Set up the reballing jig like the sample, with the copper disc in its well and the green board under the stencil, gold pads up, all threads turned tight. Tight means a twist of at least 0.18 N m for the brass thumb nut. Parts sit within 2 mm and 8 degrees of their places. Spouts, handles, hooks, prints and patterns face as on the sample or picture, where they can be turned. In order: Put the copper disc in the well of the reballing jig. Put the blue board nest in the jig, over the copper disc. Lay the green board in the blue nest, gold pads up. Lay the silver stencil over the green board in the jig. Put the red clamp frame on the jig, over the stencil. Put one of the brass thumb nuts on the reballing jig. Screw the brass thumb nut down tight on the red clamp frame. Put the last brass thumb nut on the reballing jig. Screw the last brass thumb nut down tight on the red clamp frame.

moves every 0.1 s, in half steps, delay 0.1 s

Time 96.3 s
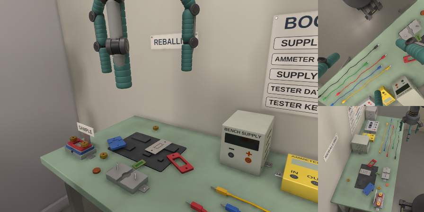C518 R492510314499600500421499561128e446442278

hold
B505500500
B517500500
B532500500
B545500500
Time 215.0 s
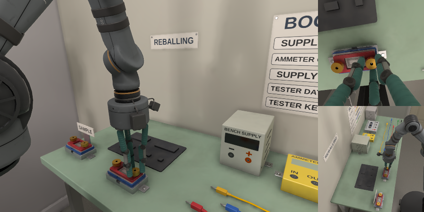C518 R479581362500600500600500506030e467455336

R501500498500392500500
R501500498500392500500
R500500500500390500500
R500500500500390500500
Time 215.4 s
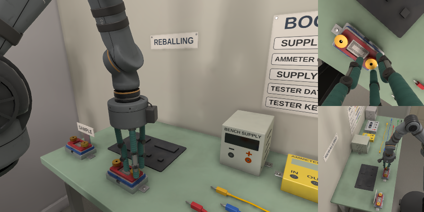C518 R479581362500600500563500578034e467455335

R500500500500390500500
R501500498500392500500
R500500500500392500500
R500500500500390500500
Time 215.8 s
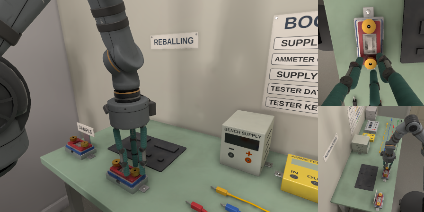C518 R479581362500600500485500599034e467455335

R500500500498390499500
R500500500498392499500e497504490
R500500500500392500500
R501500498500390500500
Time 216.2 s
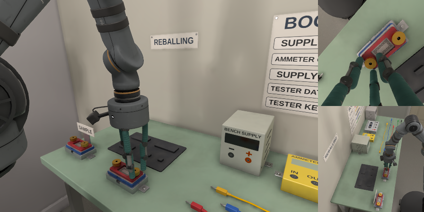C518 R479581362500600500417500556034e467456334

R499500502500390500500
R499500502500390500500
R500500500500392500500
R501500498500392500500
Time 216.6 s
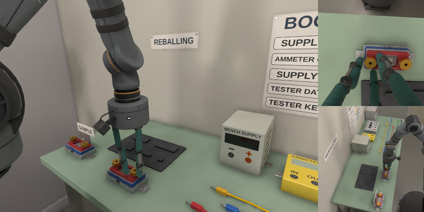C518 R479581362500600500403500476034e467456333

R500500500498390499500
R500500500498390499500
R499500502500390500500
R500500500500392500500
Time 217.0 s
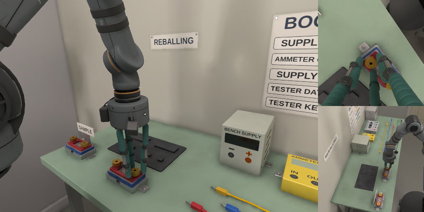C518 R479581362500600500452500412034e467456334

R500500500500392500500
R500500500500390500500
R500500500500390500500
R500500500501406498486
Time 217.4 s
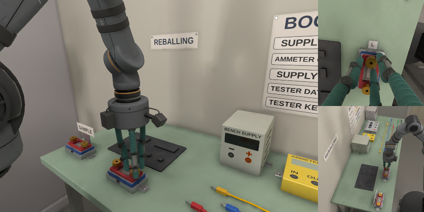C518 R479581362499600500532500405034e467456334

R500500500501484498500
R500500500500566500500e498502493
R500500500499602502500
R500500500500610500500
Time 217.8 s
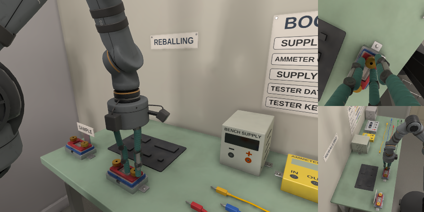C518 R479581362500600500546500411025e467456333

R499500502500610500500
R499500502500610500500
R499498502502610501500
R497498501502610501500
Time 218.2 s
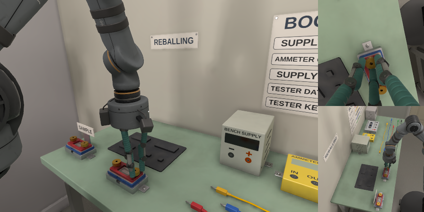C518 R479581362500600499466500406024e467456334

R497498501502608501500
R497498501502608501500
R499498502502610501500
R499498502502610501500
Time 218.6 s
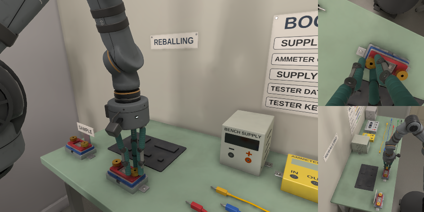C518 R479581361500600500408500462024e467456334

R499498502502610501500e500504494
R499498504502610501500
R499498504502608501500
R499498504502608501500
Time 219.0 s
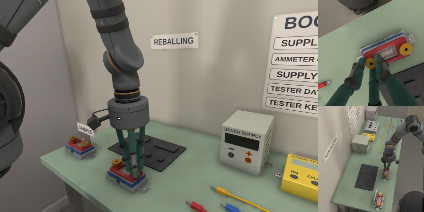C518 R479581361500600500410500543024e467456334

R499498504502610501500
R499498502502610501500
R499498502502610501500
R499498502502610501500
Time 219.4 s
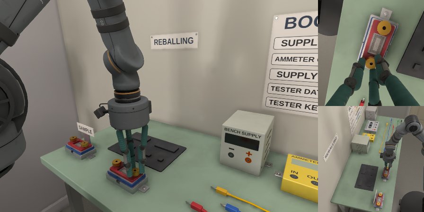C518 R479581361500600499470501596024e467456335

R500500500500482500500
hold
hold
hold
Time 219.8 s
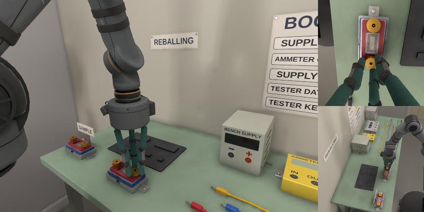C518 R479581361500600500484500599024e468455335

hold
R498500499500498500490
hold
hold
hold
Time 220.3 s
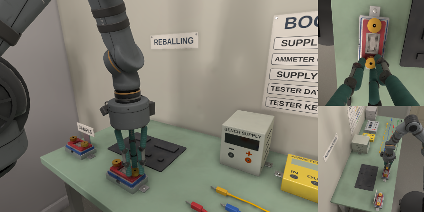C518 R479581361500600500483500599024e468455335

hold
hold
R498500499500502500500
R498500499500508500500
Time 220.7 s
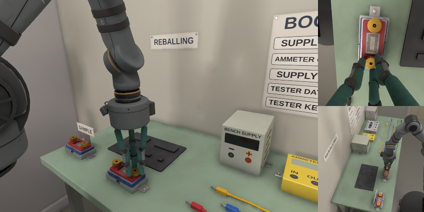C518 R479581361500600500483500599023e467455335

R498500499500512500500
R498500499500512500500
hold
R498500499499506502500
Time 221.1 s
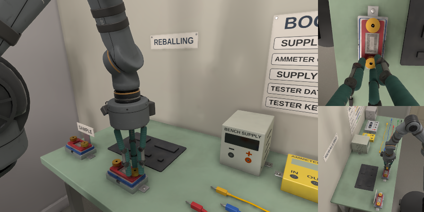C518 R479581361500600500488500599023e467455335

hold
hold
R498500499500504500515
hold
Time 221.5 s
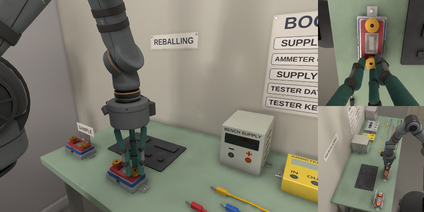C518 R479581361500600500489500599023e467455335

hold
hold
hold
hold
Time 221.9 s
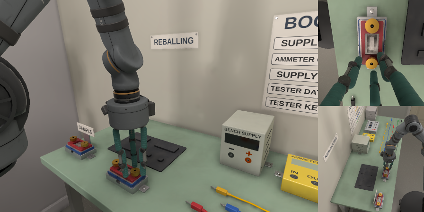C518 R478581361500600500490500600038e467455335

hold
hold
R500484500
R502464501500500500540
R500440500500500500540
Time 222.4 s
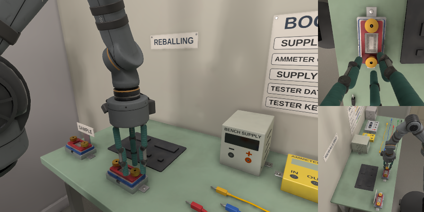C518 R479579361500600500491500600038e467455334

R500424500500500500540
R500416500500500500540
R500418500497500501538
R502434501
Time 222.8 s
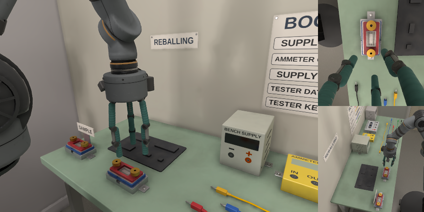C518 R479562361500600500491500600065e462447324

R500456500
R500478500500500500500
hold
hold
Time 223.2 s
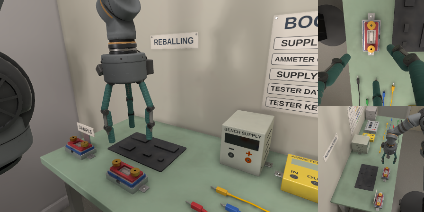C518 R479553361500600500490500600090e459443319

hold
hold
hold
hold
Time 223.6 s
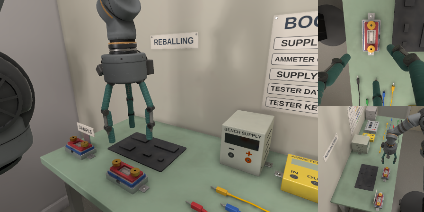C518 R479554361500600500490500600090e460443319

hold
hold
hold
hold
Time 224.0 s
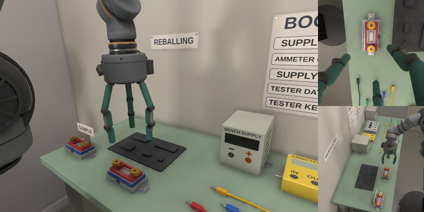C518 R479554361500600500490500600090e460443319

hold
hold
hold
hold
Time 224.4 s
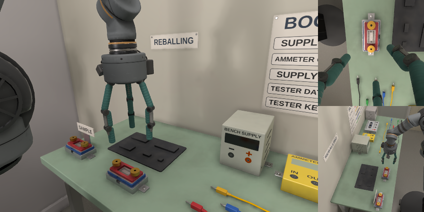C518 R479554361500600500490500600090e460443319

done
